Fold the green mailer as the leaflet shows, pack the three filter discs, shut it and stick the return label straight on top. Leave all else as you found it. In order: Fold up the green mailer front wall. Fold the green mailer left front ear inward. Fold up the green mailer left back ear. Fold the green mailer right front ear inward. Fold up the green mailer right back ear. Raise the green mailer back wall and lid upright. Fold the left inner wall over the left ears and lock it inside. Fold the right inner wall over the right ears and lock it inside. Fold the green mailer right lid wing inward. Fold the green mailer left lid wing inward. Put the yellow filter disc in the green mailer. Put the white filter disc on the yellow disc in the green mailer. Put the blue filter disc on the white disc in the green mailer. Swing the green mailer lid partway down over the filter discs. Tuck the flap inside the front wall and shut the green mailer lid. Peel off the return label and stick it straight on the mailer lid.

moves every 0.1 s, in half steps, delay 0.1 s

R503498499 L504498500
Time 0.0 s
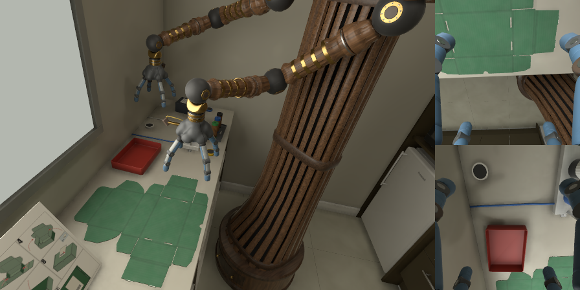C533 R430640574500600500555500416195t500390679i609500679m500609679r391500679e506539640 L493642441500600500445500584195t500610679i610500679m500390679r390500679e574578508

Re504516496
Re516544490
Re524556487
Re523558485
Re523558480
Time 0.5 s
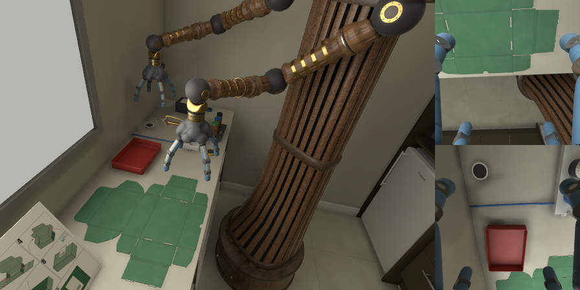C533 R430639574500600500555499416195t500390679i609500679m500609679r391500679e509547639 L493641441500600500445500584195t500610679i610500679m500390679r390500679e574578508

Re522558478
Re520554474
Re519554471 L503500499
Re519552471
Re518552469
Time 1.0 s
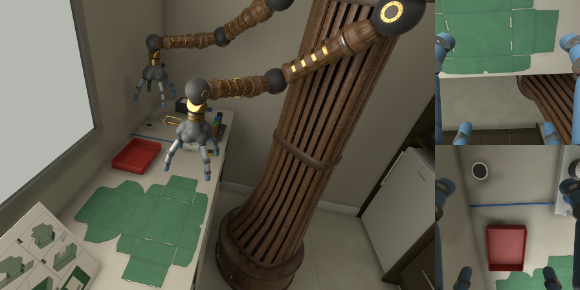C533 R430639574501600499555499416195t500390679i609500679m500609679r391500679e516562633 L493642441500600500445500584195t500610679i610500679m500390679r390500679e574577508

Re517550466
Re516546463
Re514544462
Re512542461
Re507530472
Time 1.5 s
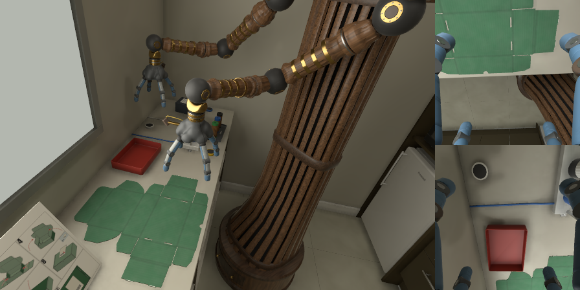C533 R430640574500600499555499416195t500390679i609500679m500609679r391500679e523578622 L493642441500600500445500584195t500610679i610500679m500390679r390500679e574578508

hold
hold
hold
R504496500 Le500506491
L503498499e512524477
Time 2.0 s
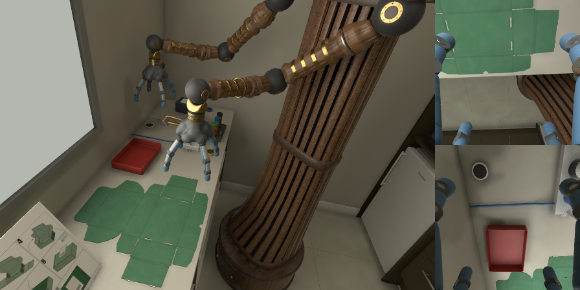C533 R430640574500600500555500416195t500390679i609500679m500609679r391500679e523579621 L493641441500600500445500584195t500610679i610500679m500390679r390500679e574578507

Le521538461
Le522542455
Le521540452
Le519536452
Le519530453
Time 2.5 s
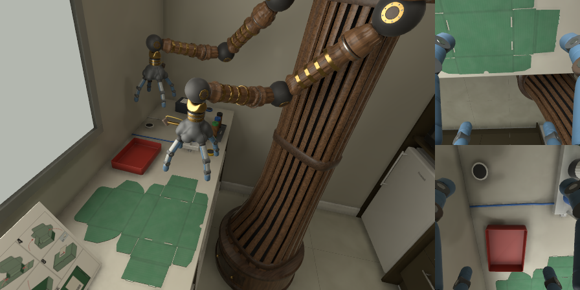C533 R430639574500600500555500416195t500390679i609500679m500609679r391500679e523579621 L493641441500600499445501584195t500610679i610500679m500390679r390500679e581589496

Le516528454
Le514526453
Le514524453
Le511520456
Le510516458
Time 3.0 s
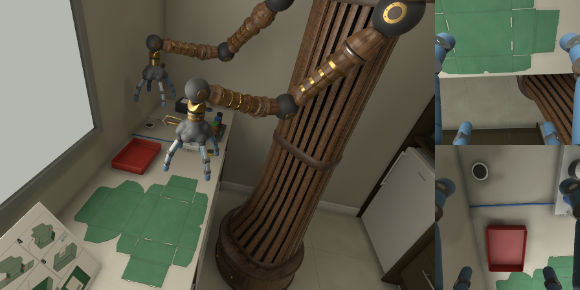C533 R430639574500600500555500416195t500390679i609500679m500609679r391500679e523579621 L493641441500600499445501584195t500610679i610500679m500390679r390500679e586597483

Le509514460
Le508512461
Le505512462
Le505508462
Le504508464
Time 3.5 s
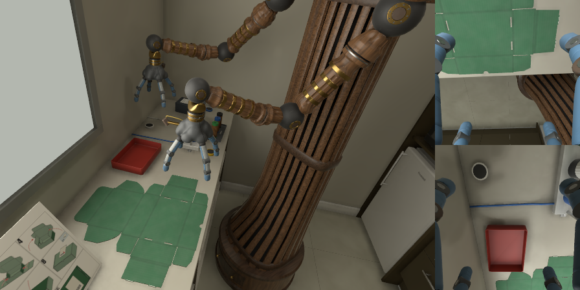C533 R430639574500600500555500416195t500390679i609500679m500609679r391500679e523579621 L493641441500600499445501584195t500610679i610500679m500390679r390500679e588600474

Le503506470
hold
hold
hold
R512500457t500503500i498500500m500498500r502500500 L505498498494514504500t500497500i497500500m500503500r503500500
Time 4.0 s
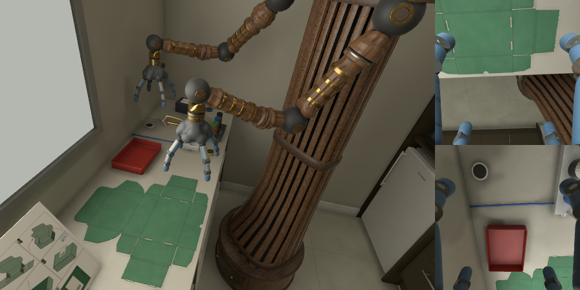C533 R430639574500600500555500416195t500390679i609500679m500609679r391500679e523579621 L493642441500600500445500584195t500610679i610500679m500390679r390500679e590602468

R523502413t500508500i492500500m500492500r508500500 L510500498487526505500t500492500i491500500m500509500r509500500
R526502393t500512500i488500500m500488500r512500500 L513502495485530504500t500488500i488500500m500512500r512500500
R526502393t500510500i489500500m500489500r511500500 L512500495484532505500t500490500i489500500m500511500r511500500
R527502395t500508500i489500500m500489500r511500500 L511500496484532505500t500492500i489500500m500511500r511500500
R525504399t500505500i489500500m500489500r511500500 L510500498486532506500t500495500i489500500m500511500r511500500
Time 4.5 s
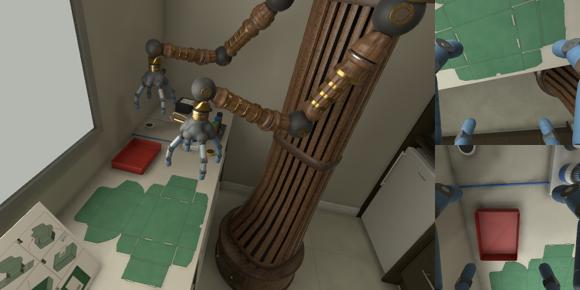C533 R435640550500600500555500416173t500403679i596500679m500596679r404500679e519583612 L495642440495599488468510594173t500597679i596500679m500404679r404500679e596605466

R525504399t500505500i489500500m500489500r511500500 L510500498487532505500t500495500i489500500m500511500r511500500
R525502399498500499500t500506500i489500500m500489500r511500500 L510500498484530505500t500494500i489500500m500511500r511500500
R525502399498502499500t500507500i489500500m500489500r511500500 L511500496484530505500t500493500i489500500m500511500r511500500
R525502399499502497500t500508500i489500500m500489500r511500500 L513502497484530505500t500492500i489500500m500511500r511500500
R526502397497502496500t500509500i489500500m500489500r511500500 L513502497484530505500t500491500i488500500m500512500r512500500
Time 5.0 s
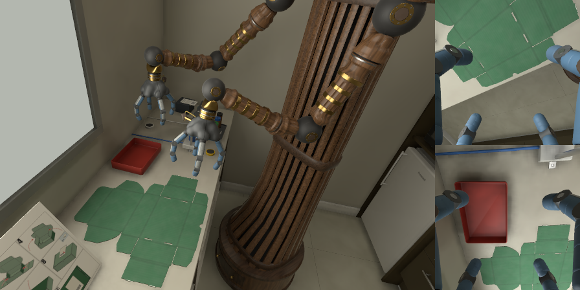C533 R441642523501600500554499416147t500413679i580500679m500580679r420500679e513587598 L496642439485596477496523597146t500587679i579500679m500421679r421500679e605608464

R525502396496502498500t500509500i489500500m500489500r511500500 L513502497485532504500t500491500i488500500m500512500r512500500
R526504397496502498500t500509500i488500500m500488500r512500500e467498441 L511500496487532505500t500491500i488500500m500512500r512500500
R525502399497504496500t500509500i488500500m500488500r512500500 L511500496486530506500t500491500i488500500m500512500r512500500
R525502401496504494500t500509500i488500500m500488500r512500500 L513500495484530505500t500491500i488500500m500512500r512500500
R524502398495506493500t500511500i488500500m500488500r512500500 L513502495484532505500t500489500i488500500m500512500r512500500
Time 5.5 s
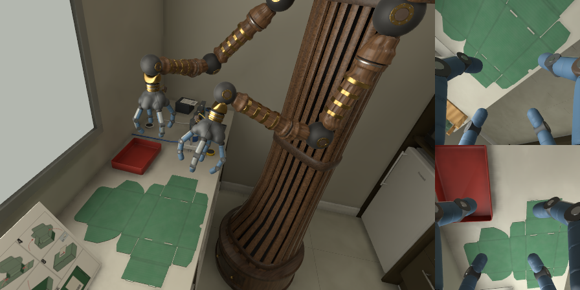C533 R447643492506600498551495414112t500429679i561500679m500561679r439500679e502587578 L499643438471590469525539589111t500571679i560500679m500440679r440500679e619611459

R524502398493508492500t500512500i487500500m500487500r513500500 L513502495486532506500t500488500i487500500m500513500r513500500
R525502399494508490500t500512500i487500500m500487500r513500500 L514502494484530505500t500488500i487500500m500513500r513500500
R525502401491510487500t500513500i487500500m500487500r513500500 L516502495484530505500t500487500i487500500m500513500r513500500
R523504400490514484500t500513500i487500500m500487500r513500500 L516502495485532504500t500487500i487500500m500513500r513500500
R522504401489516481500t500513499i487500499m500487499r513500499e478480431 L517502493487532505500t500487500i487500500m500513500r513500500
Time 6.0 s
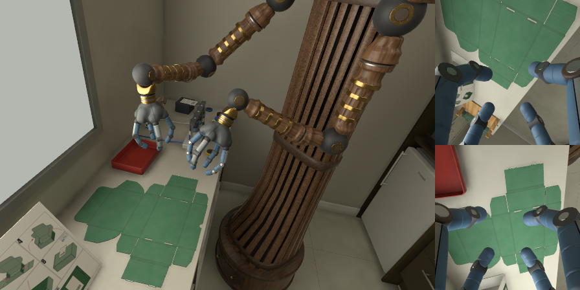C533 R453644464518598491541484410074t500448679i542500679m500542679r458500679e496585558 L501643436457584467548552571073t500552679i541500679m500459679r459500679e632612453

R522502401488518479500t500513499i487500499m500486499r514500499 L518502491486530506500t500487500i487500500m500513500r513500500
R520502401486520478500t500513500i487500500m500487500r513500500 L518502491486530506500t500487499i487500499m500513499r513500499
R522502401486520475500t500511500i488500500m500488500r512500500 L521504490484532505500t500487499i493500499m500507499r507500499
R520502405486520475500t500511500i488500500m500488500r512500500 L524504487484532505500t500487500i494500500m500506500r506500500
R521502408486522475500t500512500i494500499m500494499r506500499 L527506486486532506500t500489500i497500500m500503500r503500500e558490464
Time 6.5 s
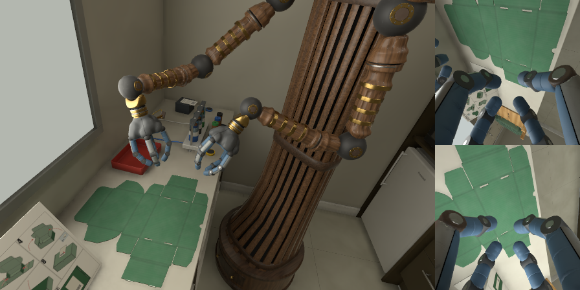C533 R459645438535591478522469407039t500466679i525500679m500525679r475500679e493581543 L505644434445578469561562549040t500533679i527500679m500473679r474500679e643612447

R521504408484522474500t500512500i494500499m500494499r506500499 L532506485486532506500t500495497i488500495m500512495r512500495e563488458
R517504415485522477500t500509500i499500499m500499499r501500499 L536506482486530506500t500499500i499500500m500501500r501500500e562484459
R512500448491514487500t500505496i487500494m500487494r513500494 L524504487491518505500t500496498i494500497m500506497r506500497
Rt500502500i498500500m500499500r501500500 Lt500487495i485500492m500515492r515500492
R498498504t500504498i495500497m500495497r505500497 Lt500500501i503500501m500497501r497500501
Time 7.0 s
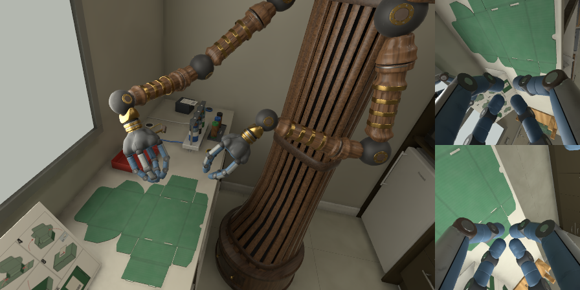C533 R464646417547580464500459409014t500480677i514500676m500514676r486500676e493577527 L511645430435572475567569526023t500524677i519500677m500481677r481500677e659608438

Rt500515494i484500490m500484490r516500490 L500498504t500502501i502500501m500498501r498500501
R500498504498500499500t500500501i503500502m500503502r497500502 Lt500506504i511500505m500489505r489500505
R501498503t500501500i499500500m500498500r501500500 Li506500503r494500503
Rt500497501i503501502m500502502r497501502
Rt500498502i505501503m500504503r495500503 L504498500m500498501
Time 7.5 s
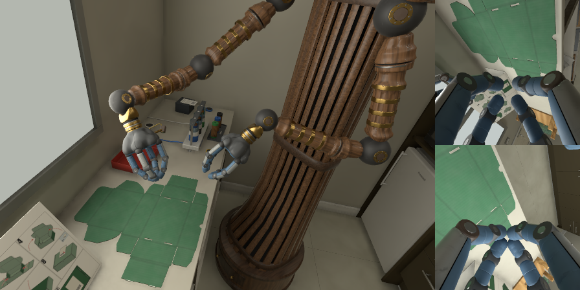C533 R463646418547580463500458409008t500485677i513499676m500513676r487499676e493577527 L511645430435572475567569526027t500524679i523500679m500477678r477500679e659608438

Rm500505503
Ri504500502r496500502
hold
Rm500501500
B500502499
B500507494
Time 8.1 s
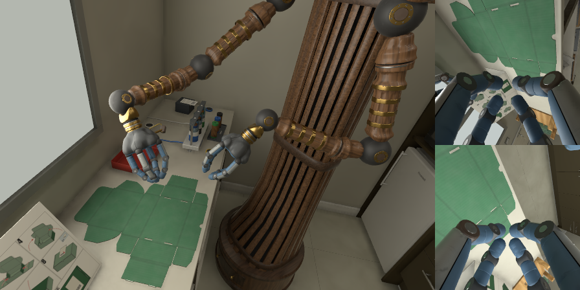C533 R463646418547580463500458409016t500482679i518500679m500517679r482500679e493577527 L511645430435572475567569527028t500524679i523500679m500476679r477500679e660608438

B500514488
B500522481
B500529475
B501536470
B501542465
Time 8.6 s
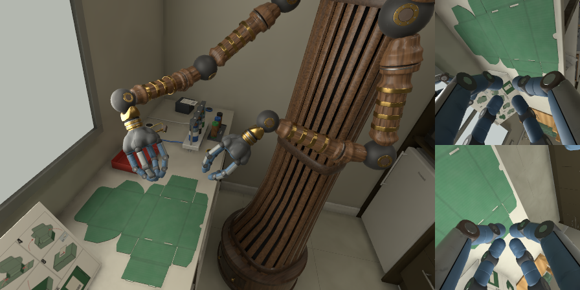C533 R462646420545580459494458410016t500482679i518500679m500518679r482500679e501577526 L511645429434572479569569522028t500524679i523500679m500476679r477500679e660608423

B501547460
B502552456
B502556452
B502559449
B503561447
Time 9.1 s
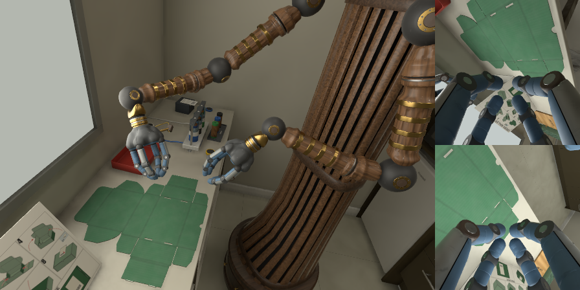C533 R462646422537580453479458412016t500482679i518500679m500518679r482500679e519577521 L512645423431572490571569510028t500524679i523500679m500476679r477500679e657608393

B503563446
B503564445
B502564446
B502563447
B502561448
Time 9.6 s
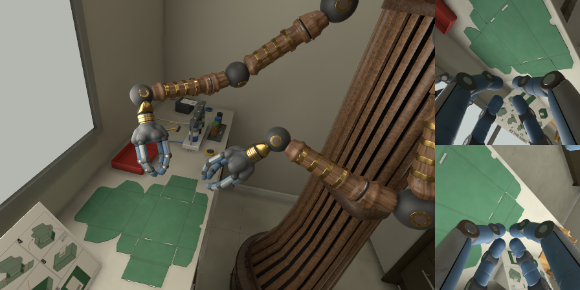C533 R462646425527580446462458418016t500482679i518500679m500518679r482500679e538577510 L511645416431572505572569496028t500524679i523500679m500476679r477500679e647608357

B503558450
B502554453
B501550457
B501545462
B501539467
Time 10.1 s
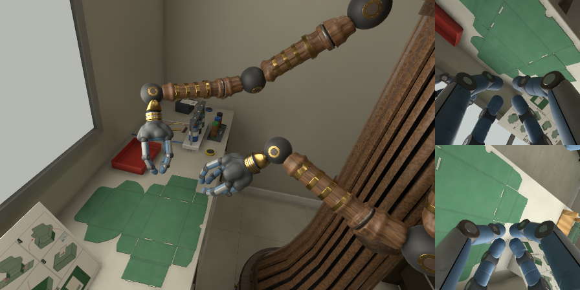C533 R463646428517580442448458426016t500482679i518500679m500518679r482500679e552577499 L509645410433572517570569483028t500524679i523500679m500476679r477500679e633608329

B501532472
B500526478
B500519484
B500511490
hold
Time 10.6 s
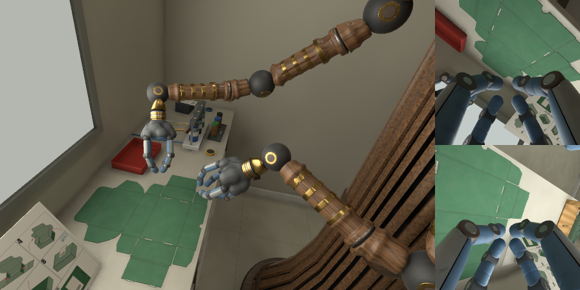C533 R463646430512580441441458431016t500482679i518500679m500518679r482500679e557577494 L508645408435572523568569477028t500524679i523500679m500476679r477500679e625608317

hold
hold
R504500502 L502502501
R504510497e493506496 L502510496e498514504
R502522496e493520496 L502522496e498526504
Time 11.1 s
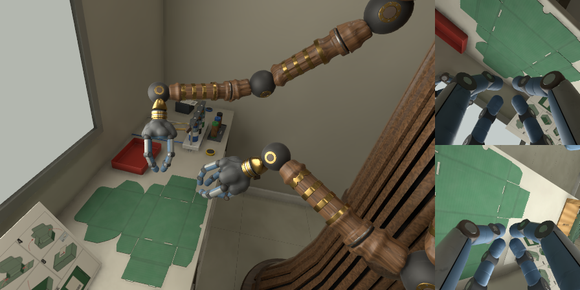C533 R464647431511580441441458431016t500482679i518500679m500518679r482500679e557578494 L508646409435572523568569476028t500524679i523500679m500476679r477500679e626609317

R502534496e495532497 L504534497e497538505
R503542499e496536496 L502542501e498542504
R504550502e495538493 L502552501e498542504
R502544501e494536495 L502546501e498542504
R503538499e495536497 L503540499e498542504
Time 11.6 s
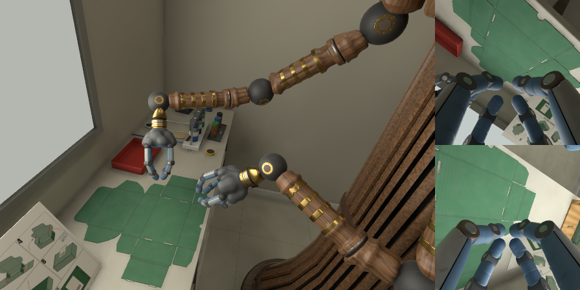C533 R464658430512580441441458431016t500482679i518500679m500518679r482500679e557589493 L508658408435572523568569477028t500524679i523500679m500476679r477500679e626620317

R502536501e495536497 L503536499e498542504
R504540502e495536497 L503540499e497542505
R503540499e495536497 L503540499e497542505
R503538499e495536497 L502538501e497542505
R503536499e495536497 L502538501e497542505
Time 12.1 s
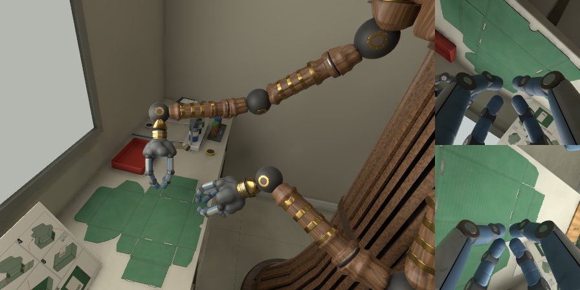C533 R463670430511580441441458431016t500482679i518500679m500518679r482500679e557600493 L508669408435572523568569477028t500524679i523500679m500476679r477500679e626631317

R503538499e495536497 L503538499e498542504
R503538499e496538496 L503538499e498542504
R502538501e495536497 L503538499e497542505
R503538499e495536497 L502540501e497542505
R502540501e495536497 L502540501e497542505
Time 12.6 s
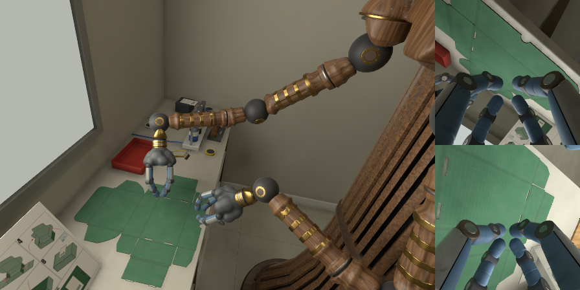C533 R463680430511580441441458431016t500482679i518500679m500518679r482500679e557609493 L508678408435572523568569477028t500524679i523500679m500476679r477500679e626640317

R503538499e495538497 L503538499e498542504
R503536499e495538497 L503538499e498542504
R503532499e496538498 L503532499e497542505
R502522501e496530500 L502522501e497538505
R504510502 L502510501e497520505
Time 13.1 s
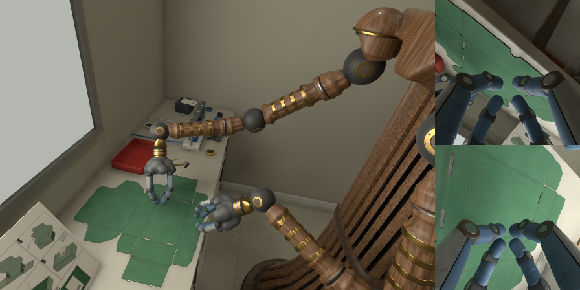C533 R463690430511580441441458431016t500482679i518500679m500518679r482500679e557620493 L508689408435572523568569476028t500524679i523500679m500476679r477500679e626651317

hold
L503500499
hold
hold
hold
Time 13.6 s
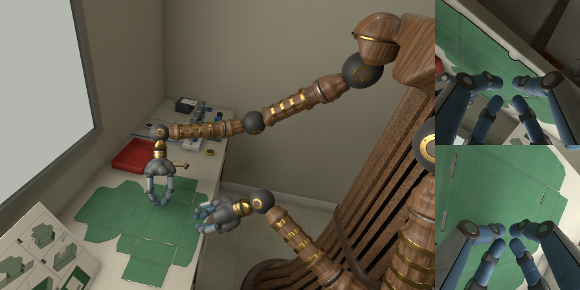C533 R464692430511580441441458431016t500482679i518500679m500518679r482500679e557622494 L508690408435572523568569477028t500524679i523500679m500476679r477500679e626654317

Le504504511
R503498499 Le511504519
Le514504520
Le514504522
Le514504522
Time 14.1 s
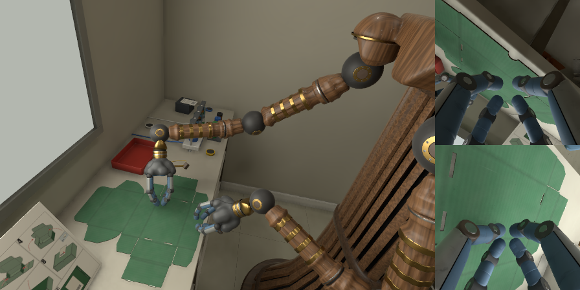C533 R464692430511580441441458431016t500482679i518500679m500518679r482500679e557622494 L508691408435572523568569477028t500524679i523500679m500476679r477500679e629654321

Le514504522
Le514504522
Le512504521
Le512502521
Le512502521
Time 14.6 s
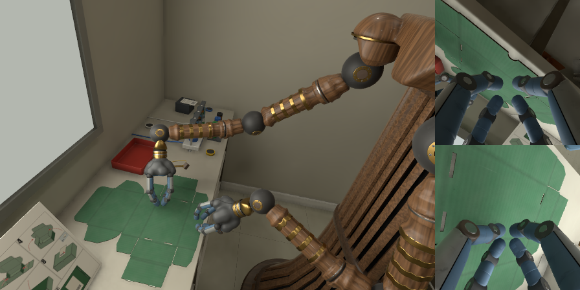C533 R464692430511580441441458431016t500482679i518500679m500518679r482500679e557623494 L508691408435572523568569477028t500524679i523500679m500476679r477500679e632655325

Le510502521
hold
hold
hold
R504512497 L504504497
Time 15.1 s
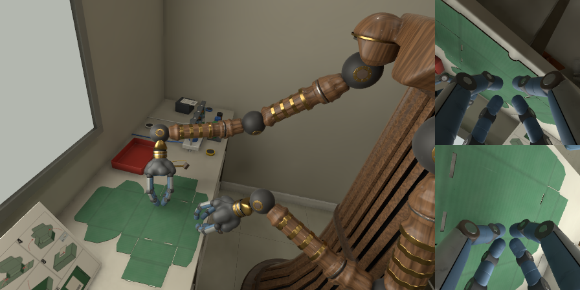C533 R464692430511580441441458431016t500482679i518500679m500518679r482500679e557622494 L508691408435572523568569476028t500524679i523500679m500476679r477500679e635655328

R507528495 L504508497
R510534494 L506510496
R509530495 L506510496
R505528498 L506510496
R503524499 L505508498
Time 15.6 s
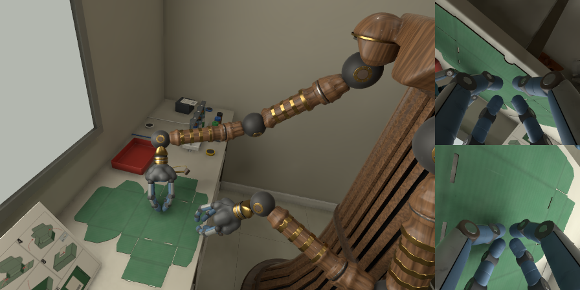C533 R465699429512580441441458431016t500482679i518500679m500518679r482500679e558624491 L509693408435572523568569476028t500524679i523500679m500476679r477500679e636655327

R502522501 L505508498
R503526499 L504510497
R504524497500502500500t500494503r497498502
Rt500490505r494496504
Rt500488506r492495504 L500500500500502500500
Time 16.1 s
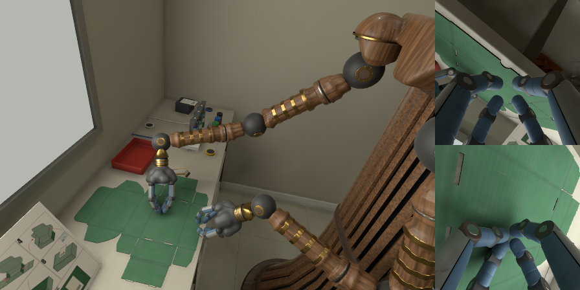C533 R465702430511580440441457432008t500490674i518500679m500518679r488504676e557623490 L510695407435572523568569476028t500524679i523500679m500476679r477500679e636654326

Rt500486507r491494505
Rt500485508r490494506 L501500498
R504520497t500483509r489493506
Rt500482509r487493506
Rt500481510r486493507 L498500499
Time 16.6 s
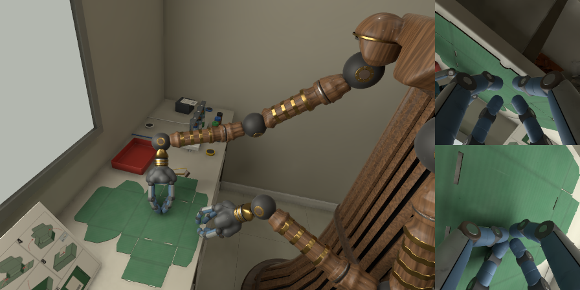C533 R465702430511580440441457432009t500489675i518500679m500518679r488502676e557623490 L510695407435572524568569476028t500524679i523500679m500476679r477500679e637654326

Rt500479510r485492507
Rt500478510r484492507
Rt500477510r483492507
Rt500476510r482492507
Rt500475511r481492508
Rt500474511r480493508 L500504500
Rt500473511r480493508 L500512500
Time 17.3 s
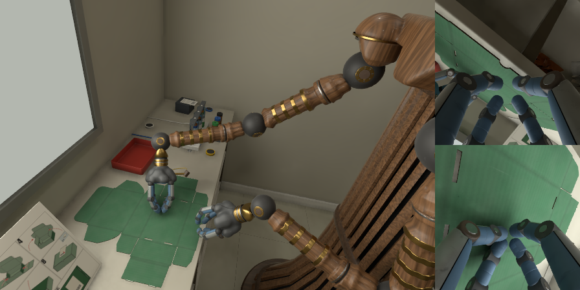C533 R464701429511580440441457432011t500487676i518500679m500518679r487500677e557623490 L510696407435572524568569476028t500524679i523500679m500476679r477500679e636654326

Rt500473511r479493508 L499516502500498500500
Rr478494508 L499516502
R508526497t500472511r477494508 L495514502
R510526498 L490508502
R513526497t500472511r477495509 L485502504
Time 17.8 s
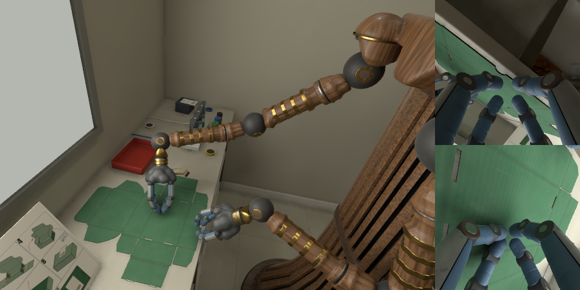C533 R464701429511580440441457432012t500486677i518500679m500518679r485499677e557623490 L509700408435572523568569476027t500523678i523500679m500476679r477500679e636655327

R514526498r476495509 L483500503
R515526496 L486500502
Rt500471511r475495509 L491500500499500502500t500501501
Rr475495509
R513528497
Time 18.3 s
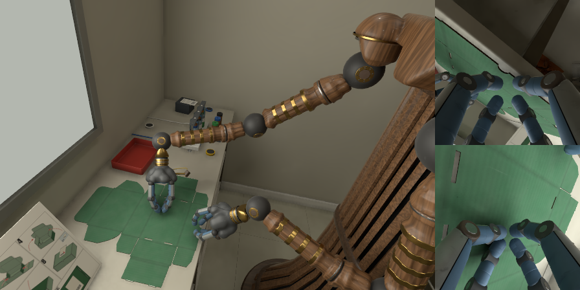C533 R465701429510580440441456432013t500485677i518500679m500518679r484499678e558624490 L507699408435573523568569476028t500524679i523500679m500476679r477500679e634655329

Rr475496509
L492502498502500505500
Rr474496509 L492498498504500511500
Rt500471510r474496510 L489496499505500516500t500499500
L487496498505500518500
L489492499505500521500t500496499
